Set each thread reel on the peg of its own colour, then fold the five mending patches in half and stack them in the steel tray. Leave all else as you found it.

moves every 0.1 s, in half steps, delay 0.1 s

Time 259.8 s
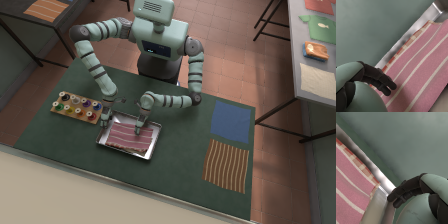C565 R431726335494598479472479406048t513509604i518570605m504570605e406644417 L475736330492596474528527592047t513489604i518430605m504430605e558714376

L501500506t500505500
hold
Lt500505501
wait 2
R504500501498500500500 L502494502t501505500
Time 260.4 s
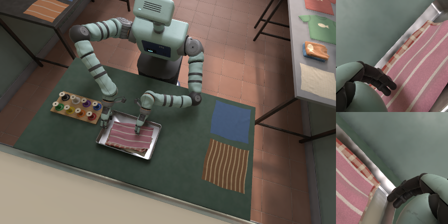C565 R431726335494598479472479406048t513509604i518570605m504570605e406644417 L476736331492596474528527592048t512490605i518430605m504430605e559714376

R508504501496500503500 L506488499502500498500
R512508502496500503500 L509482495
R517510504496500501500 L513480494502500500500t500498500
R525510502496500501500 L525486494504500499500
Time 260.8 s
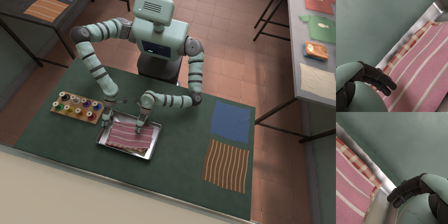C565 R433727335493597478472476407048t513509604i518570605m504570605e407645416 L477734330493597475528526593052t513495605i518430605m504430605e559713375

R528510500496500501500 L535494493t499497500
R528512498496500501500 L541498492504500499500
R522514499496500501500 L539498492
R516516502 L530504497504500497500
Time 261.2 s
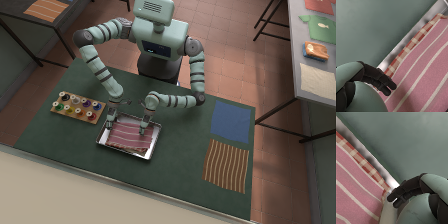C565 R438730334492596475472474408048t513509604i518570605m504570605e410648413 L484733328493597478528523593050t513492605i518430605m504430605e565712375

R509516503 L520508501
R504512501 L510512502502500500500
R502510502 L507512503502500500500
L505506503
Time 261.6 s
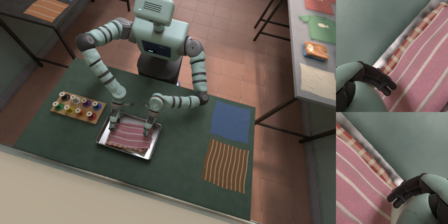C565 R441734334492596474472473408048t513509604i518570605m504570605e412650410 L488735327494598480528521594049t512492605i518430605m504430605e569712376

hold
hold
hold
R500500502 Lt500500499
L500500502500500500500
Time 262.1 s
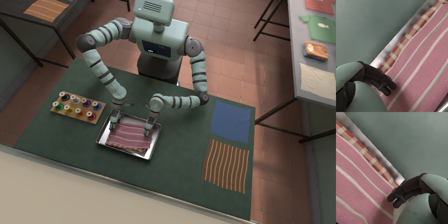C565 R441735334492596474472473408048t513509604i518570605m504570605e412651410 L489736328494598481528520594049t513491605i518430605m504430605e570713377

hold
R500498502
hold
R500500500
Rt499500500
Lt500501501
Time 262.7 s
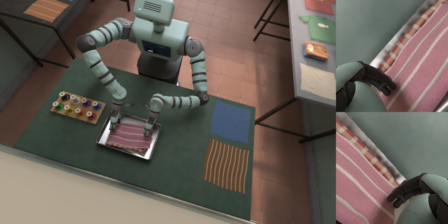C565 R441736334492596474472473408048t513509604i518570605m504570605e412652410 L489736328494598481528520594048t513491604i518430605m504430605e569713377

R498500502
R499500506
R501500508
R501500508
R502500510
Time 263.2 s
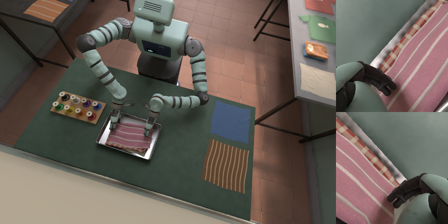C565 R441736335492596474472473408047t512510604i518570605m504570605e412652410 L489736328494598481528520594048t513490605i518430605m504430605e569713377

R502500512
R504500512t500497501
R504502512
R502502514t501496500 Lt500502500
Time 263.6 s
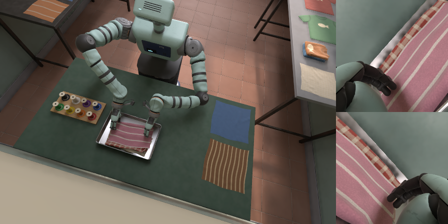C565 R441736337492596474472473408046t512511604i518570605m504570605e412651410 L489736328494598481528520594048t513491605i518430605m504430605e569713377

R502502514
R504502512t501494500
R504502512t500493500
R502502510
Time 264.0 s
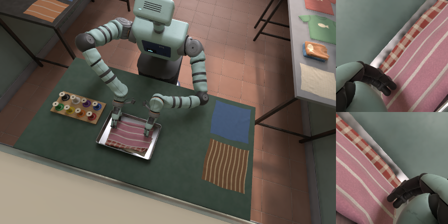C565 R442736339492596474472473408045t513512604i518570605m504570605e411650411 L489736328494598481528520594048t513491605i518430605m504430605e569713377

R502502510t500493500
Rt500493500
R501502504
Rt500493500
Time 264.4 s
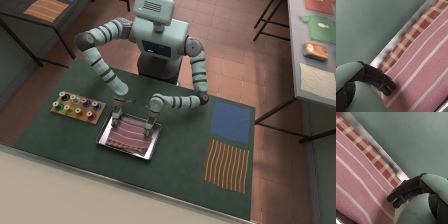C565 R442736340492596474472473408047t513510604i518570605m504570605e411650411 L489736328494598481528520594048t513491605i518430605m504430605e569713377

hold
Lt500502499
R500502502502500500500 L500498502500500500500
R500502502506500499500 L500498500502500500500
R500502500510500498500 L500498500504500499500
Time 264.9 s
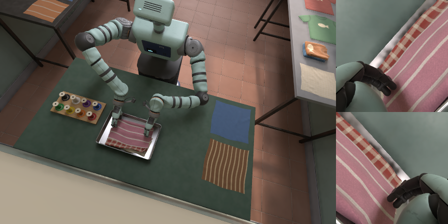C565 R442736341493597476472475407048t513509604i518570605m504570605e411650411 L489736328495598481528519594049t513491604i518430605m504430605e569713377

R500502500514500498500 L498500500508500497500e493490495
R500502500514500496500t501495500 L500500500508500497500t501501501e493488495
R500500500510498497500t501497500 L500498502506498499500
R500500502506498497500 L500498502t500500501
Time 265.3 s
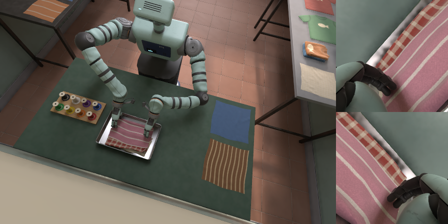C565 R442737340495599485472485405052t513505604i518570605m504570605e411649411 L489737327496599487528514595050t513492604i518430605m504430605e569711376

R500498502t501500500 L500498502500500500500
Rt500501500
Rt500502500 Lt500499500
Rt500503500
R500500502502500500500 L500500500502500500500
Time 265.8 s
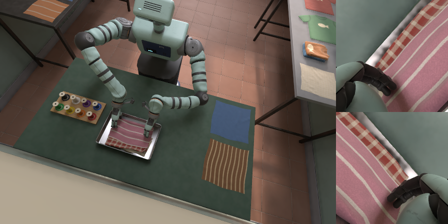C565 R442737340496599487472487405052t513506604i518570605m504570605e411649412 L489737328496599487528513595050t513492605i518430605m504430605e568711376

R500502502504500499500t499503500 L500502500504500499500
R500504500506500499500 L500502500504500497500
R500506498506500499500t499502500 L500502500506500497500t500499500
R498508500504500499500t500502500
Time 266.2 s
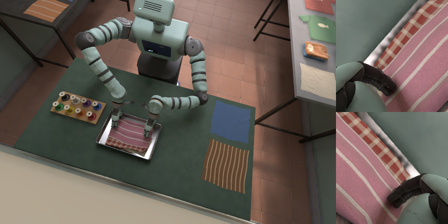C565 R442737340497600491472490404050t513508604i518570605m504570605e411649411 L489737327498600490528510595049t513491605i518430605m504430605e568710375

R498506500t500503500 L500502500502500500500
R498504500
R498502500
Lt499499499
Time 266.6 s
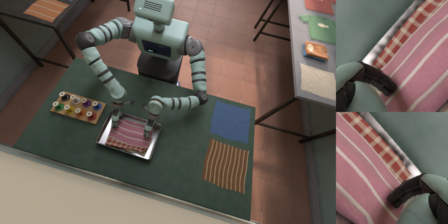C565 R442737341497600493472492404049t513509604i518570605m504570605e412649411 L489737327498600493528508596049t513491605i518430605m504430605e567710375

hold
R500502500 Lt499499500
Rt500503501
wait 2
R498504500502500500500 L500502502500500500500
R498504500504500499500t500502500 L500502500502500500500
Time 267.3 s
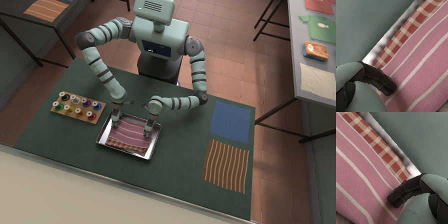C565 R442737340497600493472492404048t512509605i518570605m504570605e412649411 L489737327498600493528508596048t513491604i518430605m504430605e567710375

R500504500504500497500
hold
hold
Rt501501499 L500502502
